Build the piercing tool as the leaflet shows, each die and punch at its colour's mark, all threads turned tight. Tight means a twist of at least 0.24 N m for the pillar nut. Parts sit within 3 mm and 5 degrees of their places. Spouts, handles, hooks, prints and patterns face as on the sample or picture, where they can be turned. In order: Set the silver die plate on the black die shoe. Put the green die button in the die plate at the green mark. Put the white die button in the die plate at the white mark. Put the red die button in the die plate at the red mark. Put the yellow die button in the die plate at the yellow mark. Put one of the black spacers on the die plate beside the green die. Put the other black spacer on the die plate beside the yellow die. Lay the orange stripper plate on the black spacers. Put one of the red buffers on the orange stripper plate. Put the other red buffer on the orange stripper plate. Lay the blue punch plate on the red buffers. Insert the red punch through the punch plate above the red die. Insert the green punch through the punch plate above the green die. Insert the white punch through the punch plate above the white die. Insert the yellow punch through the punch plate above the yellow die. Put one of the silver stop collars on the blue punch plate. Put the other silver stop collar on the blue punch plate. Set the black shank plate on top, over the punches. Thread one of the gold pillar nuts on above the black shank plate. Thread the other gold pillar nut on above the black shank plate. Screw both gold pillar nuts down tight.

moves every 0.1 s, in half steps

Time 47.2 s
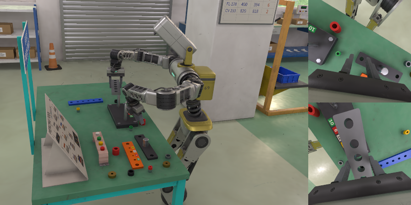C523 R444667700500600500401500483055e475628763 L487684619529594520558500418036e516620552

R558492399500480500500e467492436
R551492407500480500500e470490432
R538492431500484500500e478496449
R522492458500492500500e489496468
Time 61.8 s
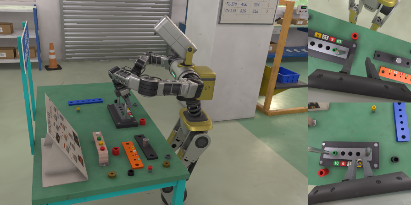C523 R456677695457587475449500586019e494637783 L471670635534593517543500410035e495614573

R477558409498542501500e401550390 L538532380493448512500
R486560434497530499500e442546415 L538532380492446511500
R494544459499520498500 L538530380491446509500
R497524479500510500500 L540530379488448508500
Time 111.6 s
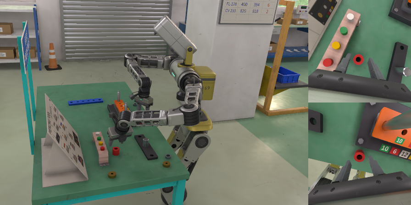C523 R490694657500600500425500566052e464626723 L458693573476587544587500548051e542632542

R499530498498498501500
R499538498
R500538500
R500534500
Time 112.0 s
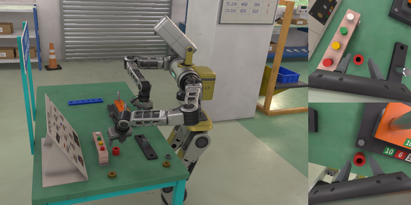C523 R490701657500600499424500566052e465631723 L458693573476587544587500548051e542632542

R500526500
R500514500
hold
hold
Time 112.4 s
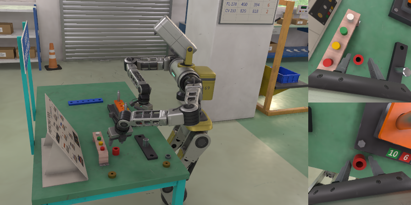C523 R490705657500600499425500566052e465633722 L458693573476587544587500548051e542632542

R500500500500500500460
R498500501500500500460
R498500501500500500465
hold
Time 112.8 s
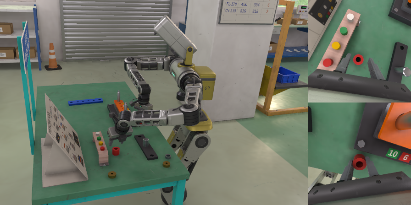C523 R490705657500600499424500566035e465633723 L458693573476587544587500548051e542632542

hold
hold
R500482500
R495462507
R477440526
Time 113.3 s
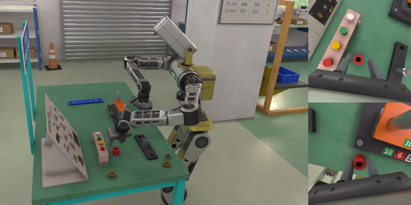C523 R489699658500600499424500566035e464631724 L458693573476587544587500548051e542632542

R456424548
R438422565e510448586
R428430577e519456595
R424436583e527464594
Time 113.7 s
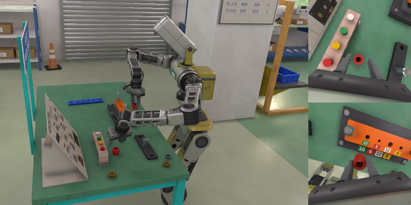C523 R475683672500600499425501566035e467621742 L458693573476587544587500548051e542632542

R424438583
R423438581
R423438581
R423446581
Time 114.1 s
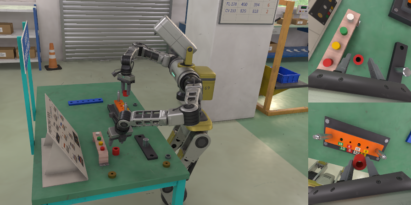C523 R459670690500600499425501566035e474616759 L458693573476587544587500548051e542632542

R428458577
R446478559501500502500
R465494539
R482500518
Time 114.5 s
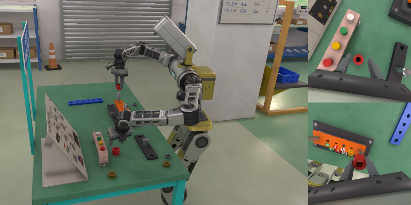C523 R449666701499600499424500566035e479615767 L458693573476587544587500548051e542632542

R494502505
hold
hold
hold
R499510498
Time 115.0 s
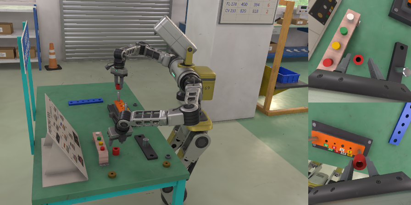C523 R448666702499600499425500566035e479616767 L458693573476587544587500548051e542632542

R499518498502500499500
R502524499
R500524500
R500524500
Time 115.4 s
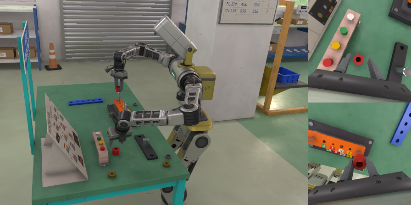C523 R448670701500600500424500566035e478617767 L458693573476587544587500548051e542632542

R500526500
R500536500
R500548500
R500556500e498518501
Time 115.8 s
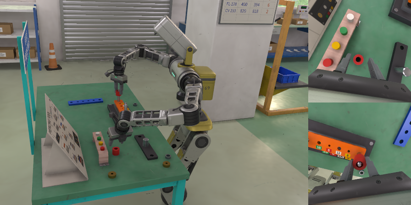C523 R448678701500600500425500566035e478621767 L458693573476587544587500548051e542632542

R500556500e497518499 L500502500
R500542500e499512498 L500516500
R500526500 L500530500e494502501
R500510500e501504502 L500536500
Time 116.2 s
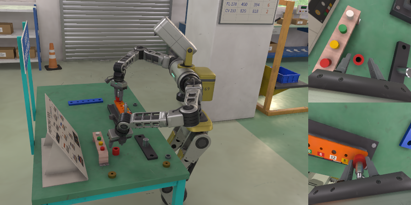C523 R448687702500600500425500566035e477623767 L458695573476587544587499548051e541633542

L498534501
L500536500
L497526499
L500516500
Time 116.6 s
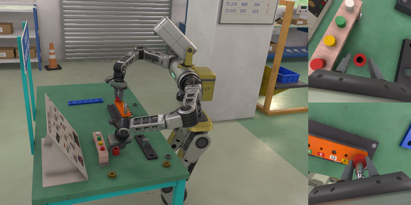C523 R448688701500600500425500566035e478624767 L458703573476587544588500548051e540635542

hold
hold
L500498500500500500460
L500498500500500500460
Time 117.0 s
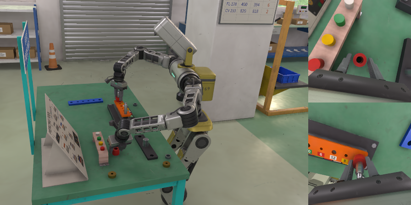C523 R448688701500600500425500566035e478624767 L458704573476587544588500548049e540635542

L500500500500500500464
hold
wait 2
R500504500500500500512
hold
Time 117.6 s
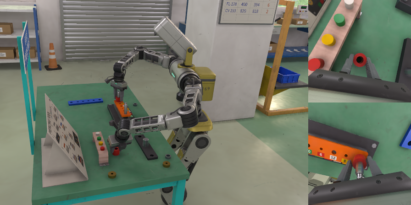C523 R448688701500600500424500566047e478624767 L458703573476587544588500548035e540635542

hold
hold
R500490500 L499490503
R500472500 L500470504
R500442500 L500446524
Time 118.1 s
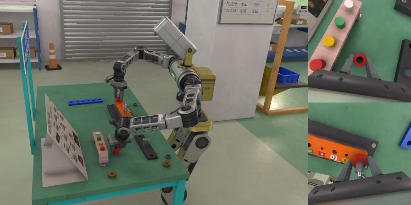C523 R448687701500600500425500566047e478623767 L458702573476587544588500548035e540634542

R498410501 L502428559
R477412511497504504500 L506426592
R435442527493514508500 L507436612
R403486538489522510500 L508446623
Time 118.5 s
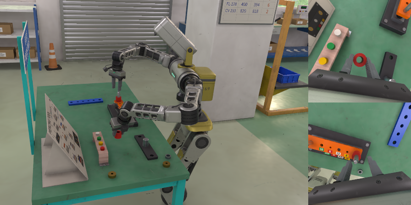C523 R442669704497600497428499569047e479618768 L459686591476587543587500548035e540631542

R390526544488526512500 L506450628
R390552544489526514526e499524503 L508452627e441480515
R393562545490524516500e494528496 L508454627
R392566543490524516500e487532486 L508452627
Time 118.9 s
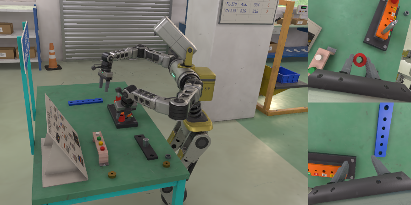C523 R418677713486599490442500581073e478622768 L461675618476587543588500548035e527627546

R392566543490524516500 L508452627
R395566544493524517500 L507454625
R398564542493522517500 L508460623
R414552534493518514500 L508474605
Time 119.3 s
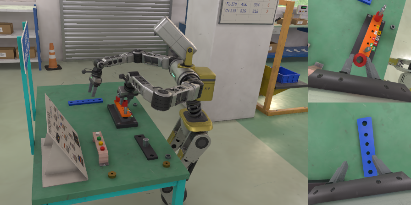C523 R396691722474596487457500590073e474630762 L462666645476587543588500548035e508622557

R441536524496514511500 L504488573
R467520514499508507500 L502498541
R487510504 L501500515
hold
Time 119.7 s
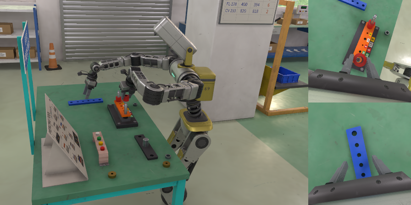C523 R388696726469594487463500593073e472634757 L463664656476587544588500548035e501620564

hold
hold
hold
L500510500e500500500
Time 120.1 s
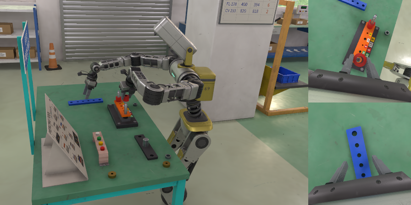C523 R388696726468594488463500593073e472634757 L463665656476587544588500548035e501620564

L500520500e500502500
L500524500
L500524500
L500524500
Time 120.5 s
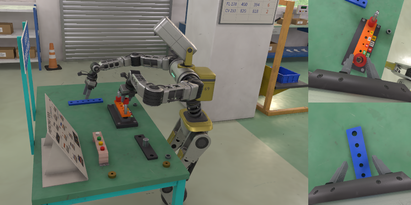C523 R388696726468594488463500593073e472634757 L463670656476587544588500548035e501621564

L500526500
L502536499
L502548499
L500556500
